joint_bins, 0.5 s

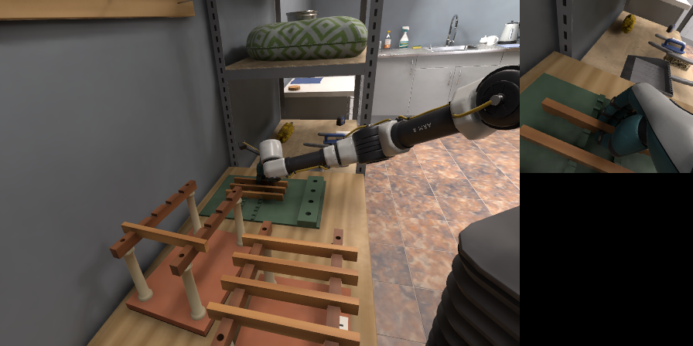R joints 5 57 54 16 -63 118, 290 -816 35, 30 -22 -93, -57 -82 1, 8, tips 15 34 124, 21 57 125, 4 57 125, -13 57 123, -28 58 110. Torso joints 353. Base. Camera 559 104 583, -25 -84 -47, -94 33 -9

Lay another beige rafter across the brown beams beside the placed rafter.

96 162 180 163 98 151 0 128 128 128 128 128 128 128 128 128 128 128 128 128 128 128 128 128 128 128
